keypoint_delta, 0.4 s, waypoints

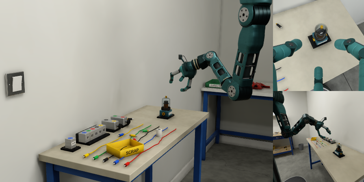R 235 298 1844, -39 72 57, 92 30 24, 68, tips 0 -43 153, 36 21 153, -37 21 153. Base. Camera 519, 0 18 98, 100 0 0

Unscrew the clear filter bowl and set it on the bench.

R500500500496499499504502501t500500501i500501500m499500500 B539499479
